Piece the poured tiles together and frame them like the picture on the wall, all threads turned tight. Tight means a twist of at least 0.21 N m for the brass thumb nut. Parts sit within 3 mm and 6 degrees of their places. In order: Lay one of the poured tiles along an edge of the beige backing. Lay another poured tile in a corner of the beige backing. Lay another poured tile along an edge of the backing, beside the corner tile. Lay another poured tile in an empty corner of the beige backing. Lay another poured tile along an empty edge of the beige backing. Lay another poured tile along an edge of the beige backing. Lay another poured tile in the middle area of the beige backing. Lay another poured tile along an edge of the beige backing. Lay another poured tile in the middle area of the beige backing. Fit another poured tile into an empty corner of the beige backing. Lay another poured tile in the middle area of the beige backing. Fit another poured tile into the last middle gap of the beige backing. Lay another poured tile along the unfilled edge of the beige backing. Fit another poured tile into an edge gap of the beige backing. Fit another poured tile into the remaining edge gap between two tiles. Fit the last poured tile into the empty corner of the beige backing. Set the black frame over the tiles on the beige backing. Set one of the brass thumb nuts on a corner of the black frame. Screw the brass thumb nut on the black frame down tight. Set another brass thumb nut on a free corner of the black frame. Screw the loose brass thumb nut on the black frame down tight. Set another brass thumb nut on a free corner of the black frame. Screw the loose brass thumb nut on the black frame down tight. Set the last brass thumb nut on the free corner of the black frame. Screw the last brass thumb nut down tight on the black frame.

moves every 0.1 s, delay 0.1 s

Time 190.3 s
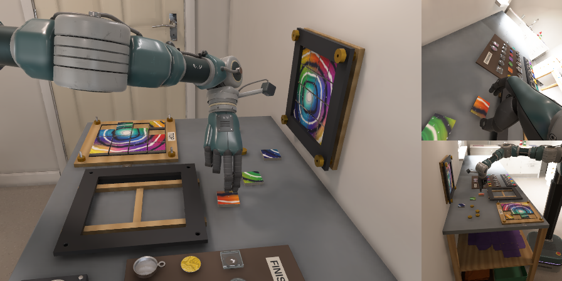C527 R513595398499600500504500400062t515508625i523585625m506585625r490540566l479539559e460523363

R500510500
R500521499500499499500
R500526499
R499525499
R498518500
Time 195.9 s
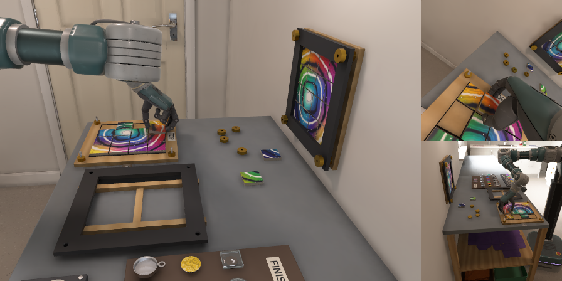C527 R462603476485599499598515516043t516518624i523577625m506576625r490543556l478542551e466529395

Rt500499500i500501500m500501500
Rt500499500i500502500m500502500
Rt500499500i500502500m500502500
Rt500498500i500503500m500503500
Rt500495500i500505500m500505500r500499501l500499501
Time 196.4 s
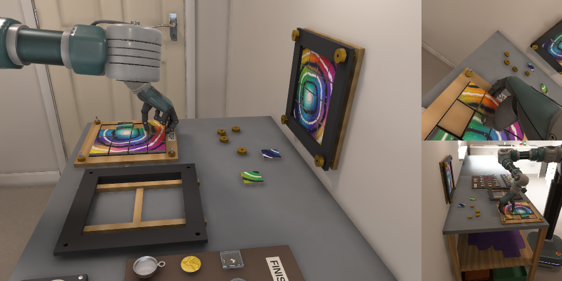C527 R461604476485599499598515516047t515516624i523578625m506578625r490543556l478542551e466530395

Ri500506500m500506500r500499502l500500503
Rt500497500i500506500m500506500r500498506l500499504
Rr500499504l501497504
Rm500504501r500499506l501498505
Rr500499505
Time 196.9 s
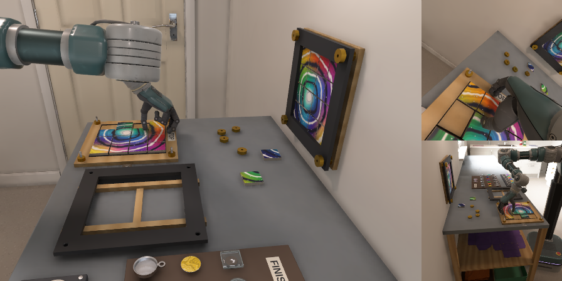C527 R461604476485599499598515516058t515511624i523584625m506584625r490541561l478540555e466529395

Rm500502501
Ri501500500l500500502
Ri500498500r500500501
Rm501502501
R499495499499502500500t500497500i500501500m501506501
R500485498500505499500
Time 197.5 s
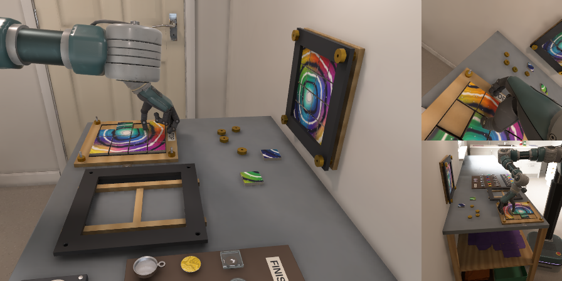C527 R462604476485599499598515516058t515511624i524584625m506584625r490540566l478539560e466529395

R504475495500510499500i500501500m500503500
R510469488500515499500m499498499
R518474480500518499500m499496499
R526485474500520498500
R531495470499520498500
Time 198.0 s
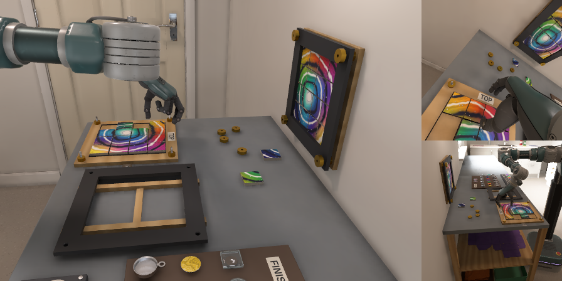C527 R467593471487599502599513494062t515508624i524585625m506586625r490540566l478539560e466528392

R533499469499520498500
R532499469499520498500
R532499469499520498500
R532499469499520498500
R532499469499520498500
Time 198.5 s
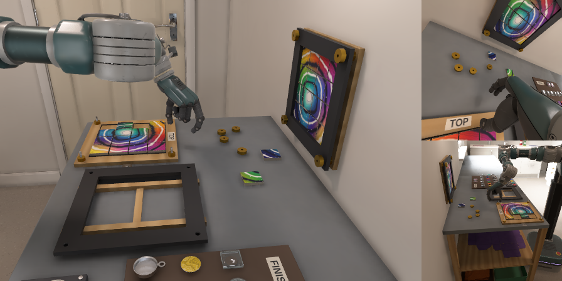C527 R484592457491600504591509460062t515508624i524585625m506585625r490540566l478539560e466525384

R532499469499520498500
R532499469499519498500e499500491
R532499469499519499500e499501493
R532499469498520499500e500502496
R532499469498520498500e501500499
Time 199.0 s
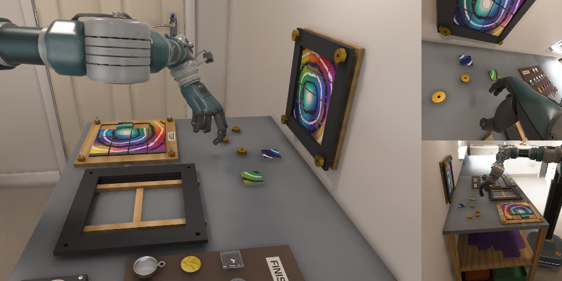C527 R502592442495600505572507431062t515508624i524585625m506585625r490540566l478539560e465524378

R532500470498520498500e501500501
R532499469499520499500e502501503
R532499469498520499500
R531499471498519499500
R528499474498519499500
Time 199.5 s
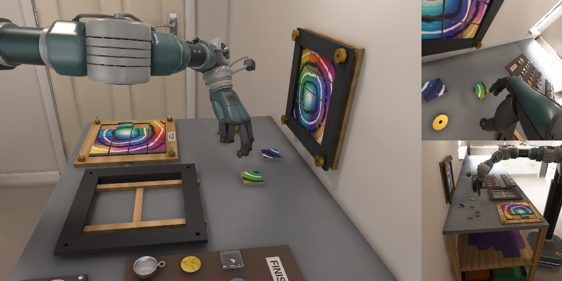C527 R519592427498600502544503410062t515508624i524585625m506585625r490540566l478539560e465525379

R522502478498520499500
R515508484498520499500
R508509491499515499500
R503505496499508499500
hold
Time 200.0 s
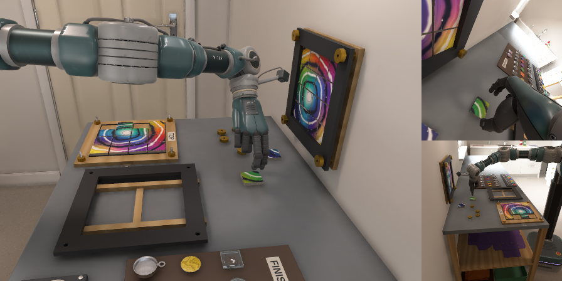C527 R528595419500600500516500401062t515508624i524585625m506585625r490540566l478539560e466527386

hold
hold
hold
R499512499501499500500
R499525499501499501500
R499530498
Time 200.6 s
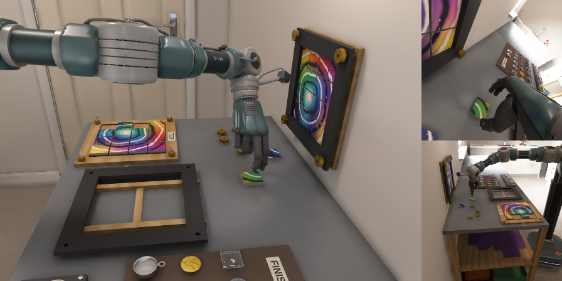C527 R529596419500600500515500401062t515508624i524585625m506585625r490540566l478539560e466527387

R499525499
R499517499
R498510500
R498504499
hold
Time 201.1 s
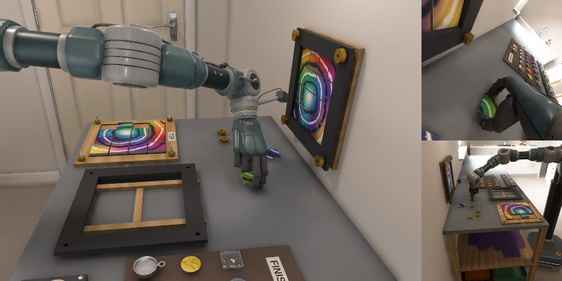C527 R529608418499600500516500401062t515508624i524585625m506585625r490540566l478539560e466530391

Rm500500501
Rt500502500i500497500m500498501
Rt500508500i500491500m500492501
Rt500501500i500499500m500499500
Rt500506500i500498500m500496500r500500499l501500499
Rt500512499i499495500m500493499r500500497l501500497
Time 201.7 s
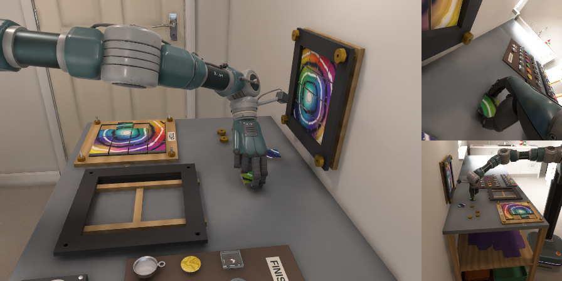C527 R529608418500600500515500401053t515513625i524579625m506582625r490540566l478539560e466530391

Rt501518497i499491499m500490498
Rt501516497i499490499m500490498r500500497l501500497
Rt501514497i499489498m500490498r500500497l501501497
hold
Ri500489499r500500497l500500498
